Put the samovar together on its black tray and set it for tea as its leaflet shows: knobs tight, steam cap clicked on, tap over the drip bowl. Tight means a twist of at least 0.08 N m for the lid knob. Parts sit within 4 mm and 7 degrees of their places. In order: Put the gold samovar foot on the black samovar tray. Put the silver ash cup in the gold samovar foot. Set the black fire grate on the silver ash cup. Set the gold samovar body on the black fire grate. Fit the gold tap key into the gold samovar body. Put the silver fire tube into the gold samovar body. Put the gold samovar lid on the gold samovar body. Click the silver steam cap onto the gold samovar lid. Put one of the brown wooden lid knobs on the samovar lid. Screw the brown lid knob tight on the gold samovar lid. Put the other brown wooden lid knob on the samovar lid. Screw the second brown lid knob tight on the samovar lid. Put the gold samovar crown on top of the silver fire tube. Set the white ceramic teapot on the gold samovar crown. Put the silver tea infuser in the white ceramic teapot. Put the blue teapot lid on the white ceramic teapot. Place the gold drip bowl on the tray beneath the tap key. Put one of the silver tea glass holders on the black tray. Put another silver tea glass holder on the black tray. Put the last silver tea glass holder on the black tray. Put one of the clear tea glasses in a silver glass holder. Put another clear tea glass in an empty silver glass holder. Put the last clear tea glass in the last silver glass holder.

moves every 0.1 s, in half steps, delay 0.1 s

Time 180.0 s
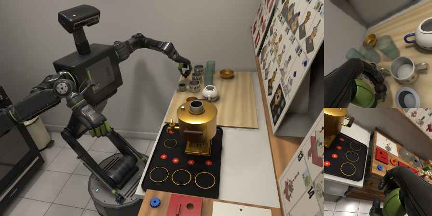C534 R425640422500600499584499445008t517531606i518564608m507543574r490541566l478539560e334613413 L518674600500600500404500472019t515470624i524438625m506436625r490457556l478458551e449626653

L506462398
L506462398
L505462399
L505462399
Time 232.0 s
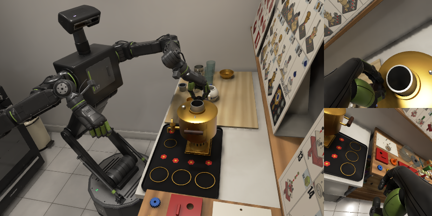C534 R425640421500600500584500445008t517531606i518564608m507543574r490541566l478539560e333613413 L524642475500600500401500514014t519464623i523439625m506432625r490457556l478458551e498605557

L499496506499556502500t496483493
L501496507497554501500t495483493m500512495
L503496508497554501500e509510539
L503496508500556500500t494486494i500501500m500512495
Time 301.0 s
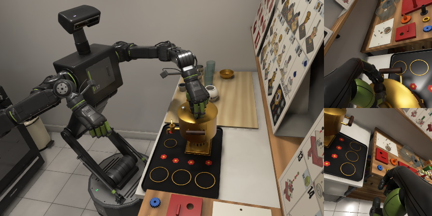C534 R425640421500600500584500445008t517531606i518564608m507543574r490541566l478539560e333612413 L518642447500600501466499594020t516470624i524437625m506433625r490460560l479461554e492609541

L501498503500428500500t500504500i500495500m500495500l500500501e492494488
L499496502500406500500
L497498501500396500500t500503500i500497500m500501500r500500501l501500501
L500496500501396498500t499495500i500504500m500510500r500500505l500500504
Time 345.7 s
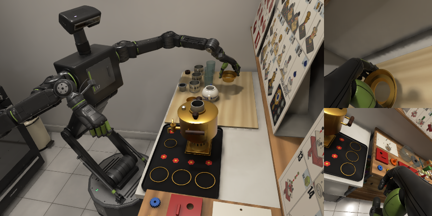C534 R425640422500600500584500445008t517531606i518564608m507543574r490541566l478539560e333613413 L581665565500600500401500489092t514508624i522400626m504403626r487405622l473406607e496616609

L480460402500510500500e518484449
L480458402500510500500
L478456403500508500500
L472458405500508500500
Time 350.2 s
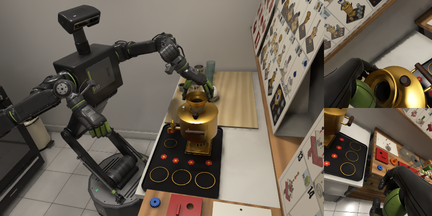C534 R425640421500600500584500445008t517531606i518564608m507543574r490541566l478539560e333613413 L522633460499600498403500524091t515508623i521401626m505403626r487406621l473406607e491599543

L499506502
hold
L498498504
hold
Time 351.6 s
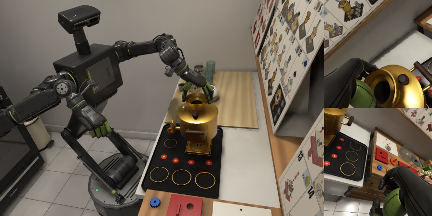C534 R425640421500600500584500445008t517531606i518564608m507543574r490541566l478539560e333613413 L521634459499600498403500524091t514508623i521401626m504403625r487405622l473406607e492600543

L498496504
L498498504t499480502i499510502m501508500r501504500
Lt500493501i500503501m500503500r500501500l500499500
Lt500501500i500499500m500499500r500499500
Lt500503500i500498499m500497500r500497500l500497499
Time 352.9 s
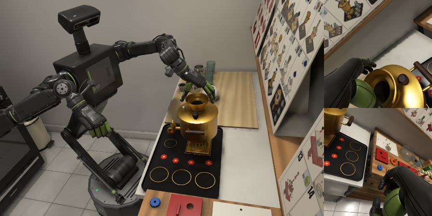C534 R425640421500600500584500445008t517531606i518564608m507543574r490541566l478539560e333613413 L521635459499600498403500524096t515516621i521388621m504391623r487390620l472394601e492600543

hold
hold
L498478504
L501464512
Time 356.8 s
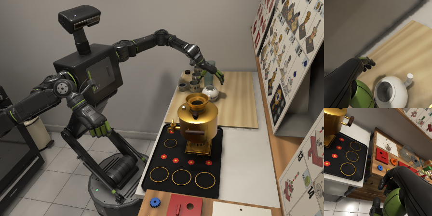C534 R425640422500600500584500445008t517531606i518564608m507543574r490541566l478539560e333613413 L551673561500600499403500524096t515523617i521383617m504383618r488382615l473388597e483619630

L499568502
L499570502e505510494
L499560502e505506494
L498540499
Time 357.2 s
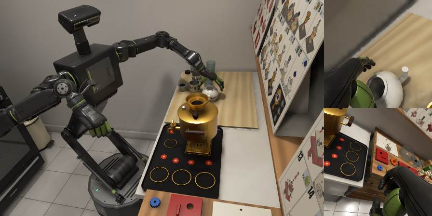C534 R425640422500600500584500445008t517531606i518564608m507543574r490541566l478539560e333613413 L552687561500600500403500525096t515523617i521383617m504383618r488382615l473388597e485621628

L497520501
hold
hold
Lt501497502i500505503m500505503r500506503l499508506
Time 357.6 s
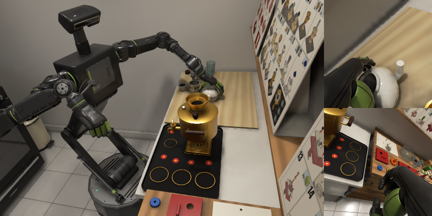C534 R425640422500600500584500445008t517531606i518564608m507543574r490541566l478539560e333613413 L552692561500600500403500525096t515523617i521383617m504383618r488382615l473388597e485622628

Lt501495503l499510507
Li500505503m500504503r500505503
Li500504503m500504503r500504503l500504502
Li500504503m500504503l500504502
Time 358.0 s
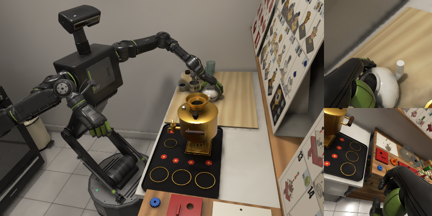C534 R425640422500600500584500445008t517531606i518564608m507543574r490541566l478539560e333613413 L552691561500600500403500525096t515518620i521388621m504388622r488388619l472398604e485622628

Lt500495503i500506503m500505503r500505503l500501500
Li500507503m500506502r500505502l500498499
Lt500494502i500506502m500506501r500506501
Lt500494502i501500500m500505500r500505500
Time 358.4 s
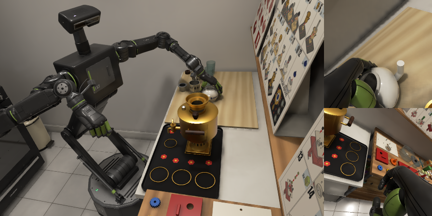C534 R425640422500600500584500445008t517531606i518564608m507543574r490541566l478539560e333613413 L552691561500600500403500525096t515514622i521394624m504395625r488395622l472398603e485622628

Lt500499500i500499500m500505500r500505500
Lt500501500m500505500r500505500l500497498
Lm500505500r500505500
Lt500487503i500508502m500503500r500502500
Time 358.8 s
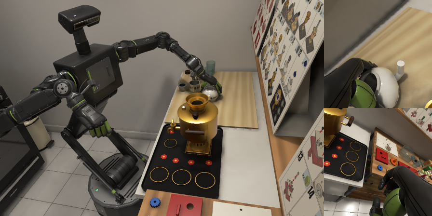C534 R425640422500600500584500445008t517531606i518564608m507543574r490541566l478539560e333613413 L552691561500600500403500525096t515515622i521393624m504400625r488401622l472395602e485622628

Lt500470505i499514504m500505501
Lt500458504i499519505m500509501
Lt500461503
Lt500458503i499523504m500514499r500506501
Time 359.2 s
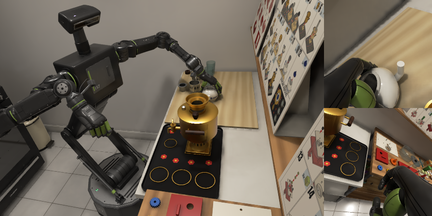C534 R425640422500600500584500445008t517531606i518564608m507543574r490541566l478539560e333613413 L552691561500600499403500525096t515511623i521395624m504400626r488401622l472394601e485622628

hold
Lt501458503
L498498499
L496482494
L492462483
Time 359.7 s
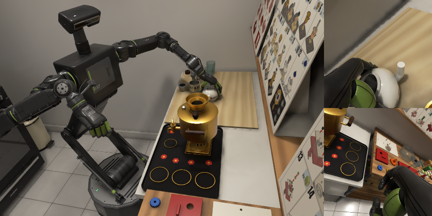C534 R425640422500600500584500445008t517531606i518564608m507543574r490541566l478539560e333613413 L552691561500600500403500525096t515513623i521396625m503401625r488403622l472394601e485622628

L488440462i499520504m501511500r500503500
L480428441
L476422426
L476424421
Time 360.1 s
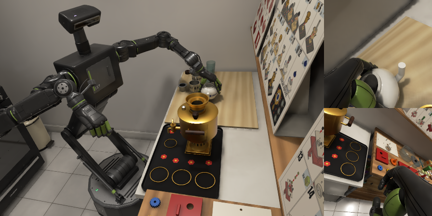C534 R425640422500600500584500445008t517531606i518564608m507543574r490541566l478539560e333613413 L549679552500600499403500525096t515513623i521396625m504402625r487404622l472394601e488620624

L477426424
L477424424e533476447
L475424423501500498500e529474445
L474424425e528470436
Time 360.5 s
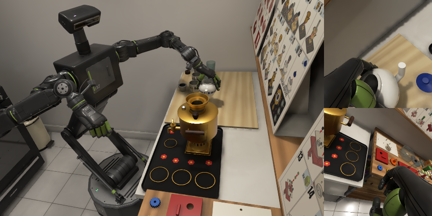C534 R425640422500600500584500445008t517531606i518564608m507543574r490541566l478539560e333612413 L544664535500600499403500525096t515513623i521396625m504402625r487404622l472394601e495616613

L474426425
L476424426
L477426424
L477426424
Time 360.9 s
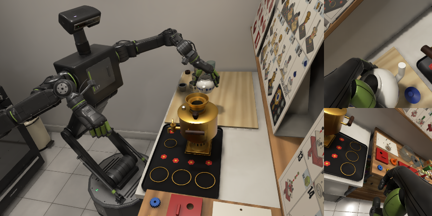C534 R425640422500600500584500445008t517531606i518564608m507543574r490541566l478539560e334613413 L539648518501600500403501525096t515513623i521396625m504402625r487404622l472394601e500609598

L476426426
L476424426
L476426426e498452420
L476426426
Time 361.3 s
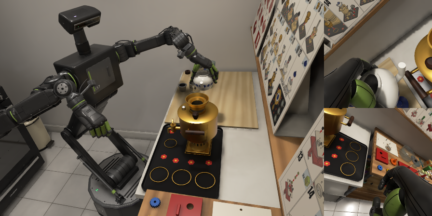C534 R425640422500600500584500445008t517531606i518564608m507543574r490541566l478539560e334613413 L534635504500600500403500525096t515513623i521396625m504402625r487404622l472394601e501604585

L476424426
L476426426i499519504r500504500
L476426426
L477426429
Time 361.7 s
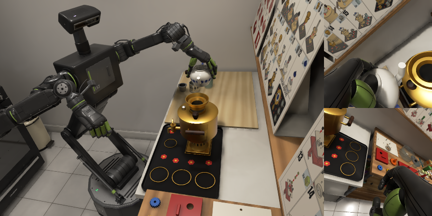C534 R425640421500600500584500445008t517531606i518564608m507543574r490541566l478539560e333613413 L529620487500600500403500525096t515513623i521396625m504402625r487404622l472394601e498594567

L477428429
L476432426
L474460425
L475496428
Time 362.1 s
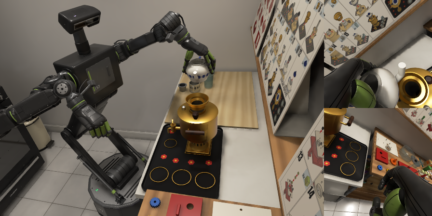C534 R425640421500600500584500445008t517531606i518564608m507543574r490541566l478539560e333613413 L524605471500600500403500525096t515513623i521396625m504402625r487404622l472394601e489585548

L486544452e485516460
L495578482e516534498
L501582503e527540514
L499562506t501455504i498517504r501505501e519534511
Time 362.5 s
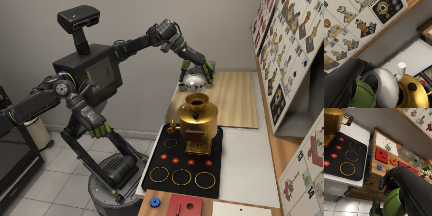C534 R425640421500600500584500445008t517531606i518564608m507543574r490541566l478539560e334613413 L521615459500600500403500525096t515513623i521397625m504402625r487404622l472394601e487590540

L498530505e509518504
Le501504498
L497496501i499518504m501513500r501504500
hold
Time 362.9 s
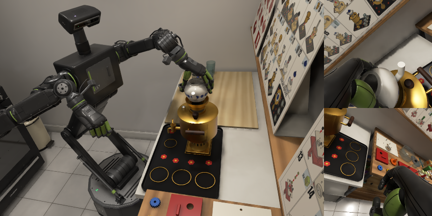C534 R425640421500600500584500445008t517531606i518564608m507543574r490541566l478539560e333613413 L521622459501600500403501525096t516511623i521396625m504400625r487403622l472394601e488593541

L500496504
hold
L500502504498500504500r500506501
L500512504492502508500
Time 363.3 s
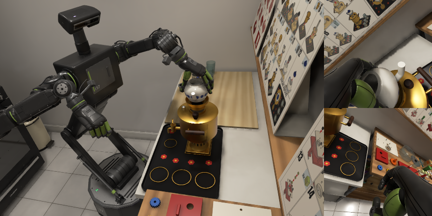C534 R425640421500600500584500445008t517531606i518564608m507543574r490541566l478539560e334613413 L521622459500600500403500525096t516511623i521396625m504400625r488402621l472394601e488593541

L499520506492502508500
L499520506496500505500
L500512504
hold
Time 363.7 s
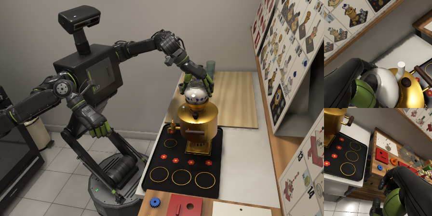C534 R425640421500600500584500445008t517531606i518564608m507543574r490541566l478539560e333613413 L521626460496600496403497526096t516511623i521396625m504400625r487403622l472394601e491596543

L497498503
hold
Lt499457503i499518504r501505501
hold
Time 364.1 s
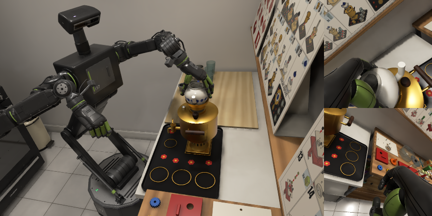C534 R425640421500600500584500445008t517531606i518564608m507543574r490541566l478539560e333613413 L521627460496600496403497526096t516511623i521396625m504400625r487403622l472394601e491596543

hold
L499498506
hold
hold
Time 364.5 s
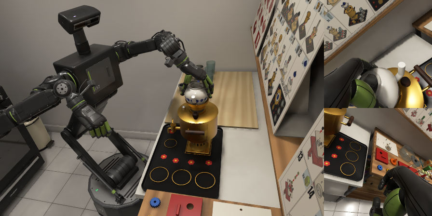C534 R425640421500600500584500445008t517531606i518564608m507543574r490541566l478539560e333613413 L521627460496600496403497526096t515511623i521395625m504400625r488402622l472394601e491596544

hold
L500500504t500476504i499510503m501508500r500502500
Lt500498500i500501500m500501500r500501500
Lt500502499i500498499m500498500r500498500l500498499
Lt500503498i500496498m500496500r500496500l500496497
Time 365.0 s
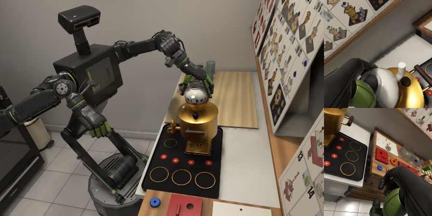C534 R425640421500600500584500445008t517531606i518564608m507543574r490541566l478539560e334613413 L521627460496600496403497526096t515513623i522395624m504400625r488402622l472394601e491596544

Lt500507496i500490495m500488497r500488498l500494495
Lt500507496i500488494r500488497l500498498
Lt500502499i500488494r500491497l500499499
Lt500498501i500498498
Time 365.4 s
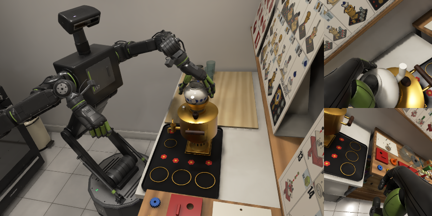C534 R425640421500600500584500445008t517531606i518564608m507543574r490541566l478539560e334613413 L521627460496600496403497526096t515520618i521389622m504389623r487390620l472392600e491596544

Li500501500l499498498
Li500501500l499498498
hold
hold
L499474502
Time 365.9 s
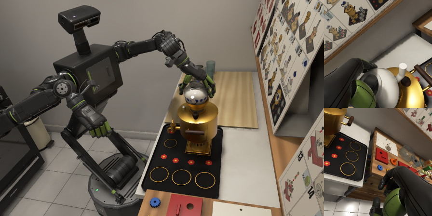C534 R425640421500600500584500445008t517531606i518564608m507543574r490541566l478539560e334613413 L521627460496600496403497526096t515518620i521392623m504388622r487388619l473395601e491597544

L499450502
L498438504l499496497
L498444505
L500464504l500498498
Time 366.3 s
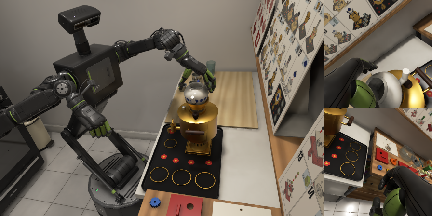C534 R425640421500600500584500445008t517531606i518564608m507543574r490541566l478539560e333613413 L521618460496600496403497526096t515518620i521392623m504388622r487388619l473394601e488591542

Ll500498498
L500498504
Ll499498498
Li500494497l499496497
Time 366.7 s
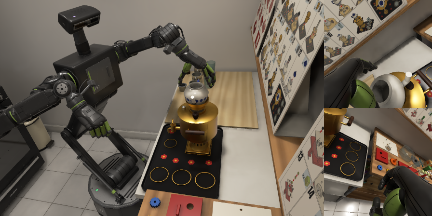C534 R425640421500600500584500445008t517531606i518564608m507543574r490541566l478539560e334613413 L521615460496600496403497526096t515518620i521392623m504388622r487388619l473395602e488591541

Li501496498r500501500
Lt500498501i501498499m501502500r500522502l499502501
Lt500496503i502501501m502504502r501555490l502534505
Lt500495503i502502501m502505503r502567460l506562486
Lr502544450l506558459
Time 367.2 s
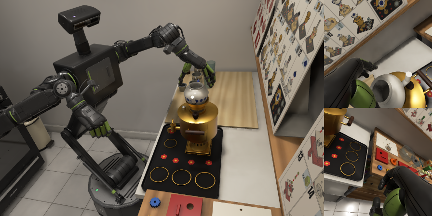C534 R425640421500600500584500445008t517531606i518564608m507543574r490541566l478539560e334613413 L521615460496600496403497526096t515516621i522393624m505390623r488415620l473405607e488591541

Lm501502501r502516464l505528454
Lr501502487l501505475
Lr500500497
L500496504500502500500t500495501i500505501m500506500r500500495l500499497
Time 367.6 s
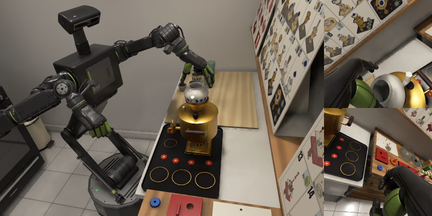C534 R425640421500600500584500445008t517531606i518564608m507543574r490541566l478539560e334613413 L521615460496600496403497526096t515512623i523394624m506393625r490460571l479462563e488591541

L503484519500506500500t500489501i500512501m500512500
L509478539500510500500t500487501i500513500m500512500e516488538
L514496567500514500500t500494500i500504500m500505500
L520524588500518500500t500498500i500499500
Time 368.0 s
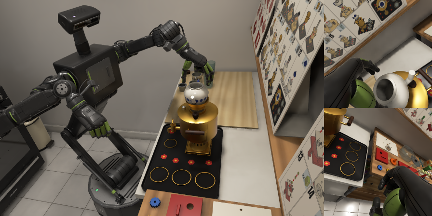C534 R425640421500600500584500445008t517531606i518564608m507543574r490541566l478539560e334612413 L522612465496600496405497531079t515500624i523408625m506405625r490460566l479461560e492590550

L523544596500520500500t500493501i500504501m500505500r500500499l500500499
L521550595500520500500t500498500i500503500m500503500r500499500
L519550590500520500500t500491500i500503500m500504500r500500499
L521550590500520500500t500502500i500498500m500501500r500500501e514536601
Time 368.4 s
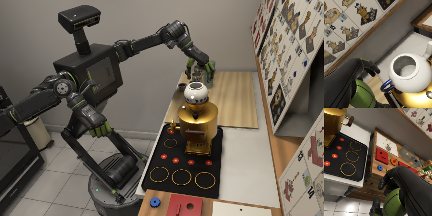C534 R425640422500600500584500445008t517531606i518564608m507543574r490541566l478539560e333613414 L527622485496600497410498544072t515496625i523409626m506409625r490460566l478461559e500599573

L520550592502520501500i500499500m500499500l501500500
L519550594502520501500t500504500m500499500
L515550594500520500500
L510550596500520500500
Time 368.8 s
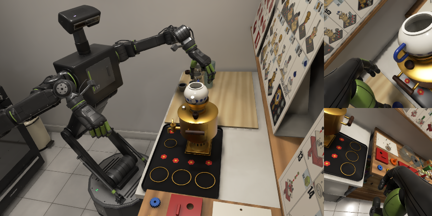C534 R425640422500600500584500445008t517531606i518564608m507543574r490541566l478539560e333613413 L532633504496600498418498557074t515497625i523408626m506408625r490460566l479461559e500608595

L502546595500520500500
L492544597500520500500
L484542596500520500500
L477538595500518500500
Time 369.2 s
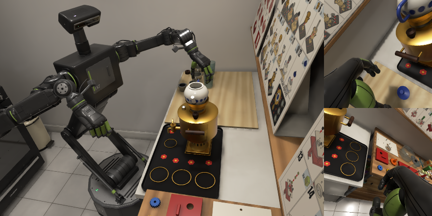C534 R425640422500600500584500445008t517531606i518564608m507543574r490541566l478539560e333613413 L532644525497600499427499569074t515498625i523408626m506408625r490460566l479461559e493614616

L472538597500520500500
L471536594500520500500
L469536594500520500500
L469536595500520500500
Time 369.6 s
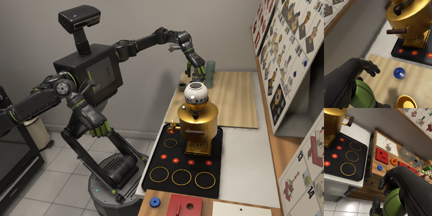C534 R425640422500600500584500445008t517531606i518564608m507543574r490541566l478539560e333613413 L526652545498600499438499579074t515498625i523408626m506408625r490460566l479461559e479617635

L470538596500520500500
L470538596500520500500
L469536594500520500500
L471536594500520500500e424496543
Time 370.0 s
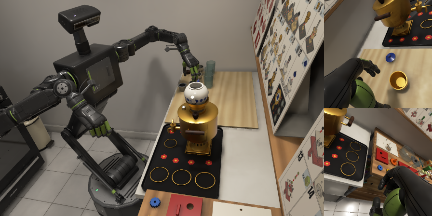C534 R425640422500600500584500445008t517531606i518564608m507543574r490541566l478539560e333613413 L521660563498600499449500586074t515498625i523408626m506408625r490460566l479461559e466615645

L472536593500520500500e430500535
L472540593500520500500e432500529
L472548588501520498500
L476556579501520498500
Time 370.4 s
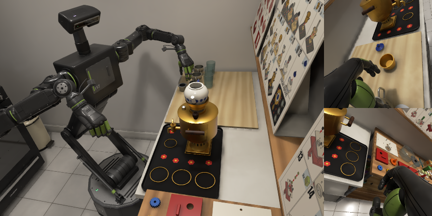C534 R425640422500600500584499445008t517531606i518564608m507543574r490541566l478539560e333613413 L514669586499600499463500593074t515498625i523408626m506408625r490460566l479461559e447614654

L484556552500516500500
L492552527500510500500
L498532510
L500510500
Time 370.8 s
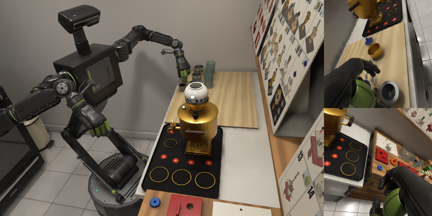C534 R425640422500600500584499445008t517531606i518564608m507543574r490541566l478539560e333613413 L511681596500600499473500596074t515498625i523408626m506408625r490460566l479461559e444615655

hold
hold
hold
hold
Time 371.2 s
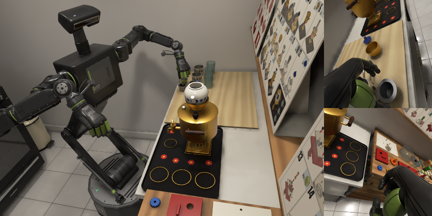C534 R425640422500600500584499445008t517531606i518564608m507543574r490541566l478539560e333613413 L511681596500600500473500596074t515498625i523408626m506408625r490460566l479461559e445615655

hold
L500498496
hold
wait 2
L500518500
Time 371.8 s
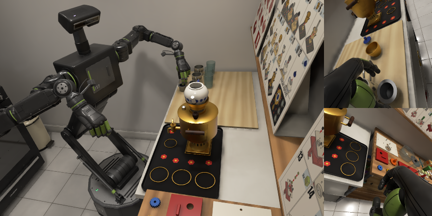C534 R425640422500600500584499445008t517531606i518564608m507543574r490541566l478539560e333613413 L511681596500600500473500596074t515498625i523408626m506408625r490460566l479461559e445615655

L502536501
L502540501
L500530500
L498516499
